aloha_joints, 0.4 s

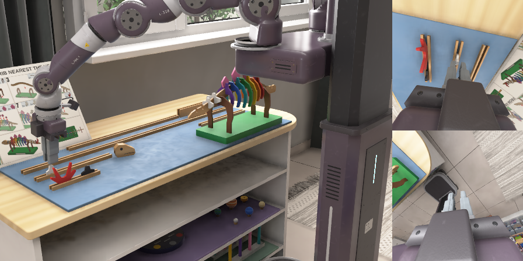R joints 71 -10 52 109 0 28 -43, 145 -439 1009, 0 0 -100, -47 -88 0, 16. L joints 48 83 13 35 9 44 36, 455 588 801, 14 -1 -99, 99 1 14, 12. Torso joints 780. Base. Camera -695 1192 1280, 66 -68 -31, -72 -69 -2
[0.835, 1.443, 0.226, 0.615, 0.162, 0.771, 0.629, 0.12, 1.246, -0.173, 0.914, 1.905, -0.003, 0.497, -0.755, 0.18, 0.780, 0.000, 0.000, 0.000]

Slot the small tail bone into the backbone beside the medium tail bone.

[0.833, 1.448, 0.226, 0.613, 0.157, 0.768, 0.629, 0.25, 1.246, -0.174, 0.914, 1.905, -0.003, 0.497, -0.755, 0.18, 0.780, 0.000, 0.000, 0.000]
